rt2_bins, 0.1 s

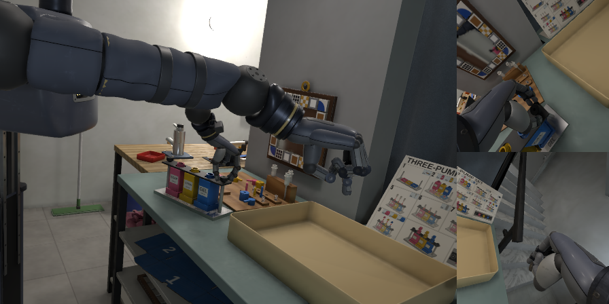R 688 -332 296, 43 1 -90, 90 -1 43, 0, tips 21 44 80, 18 47 124, 6 44 75, -10 40 66, -22 39 60. L 485 196 130, 0 -1 -100, -85 -53 0, 29, tips 15 -25 124, 24 -68 125, 6 -69 125, -10 -41 59, -22 -39 54. Base. Camera 508 -893 456, -2 98 -22, 99 5 12

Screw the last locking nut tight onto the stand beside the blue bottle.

0 128 128 128 128 128 128 255 128 128 128 128 128 128 128 128 128 128 128 128 128 128 128 128 128 128 127 128 167 176 128 128 128 128 128 128 128 128 128 128 128 128 128 128 128 128 128 128
